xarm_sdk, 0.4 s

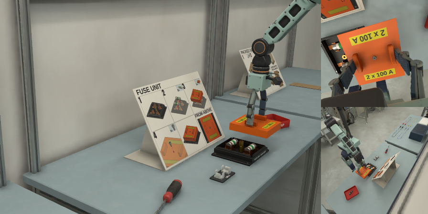R 447 -171 119, 1 -1 -100, -1 -100 1, 99. Base. Camera -148 1289 610, 56 -78 -29, -81 -59 2
arm.set_servo_cartesian([446.6, -170.9, 118.6, 179.6, -0.5, -0.4])
arm.set_gripper_position(610)
base.move(0.0, 0.0, 0.0)

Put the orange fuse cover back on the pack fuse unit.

arm.set_servo_cartesian([453.4, -83.2, 112.4, 179.9, -0.5, -0.3])
arm.set_gripper_position(552)
base.move(0.1, 0.0, 0.0)
